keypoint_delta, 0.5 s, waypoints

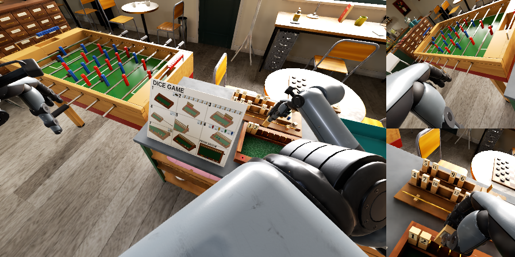R 364 492 421, -40 91 -11, 39 28 88, 9, tips 17 33 123, 25 59 124, 6 57 125, -13 42 57. L -363 271 245, 0 100 0, 56 0 -83, 96, tips 17 13 122, 29 -106 123, 6 -107 125, -18 -107 121. Base. Head -34 54. Camera 625, 0 81 59, 100 0 0

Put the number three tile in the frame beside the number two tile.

R495519499499501506492496491t502518494i499492497m500490495r500499500 L500500501 B500500500
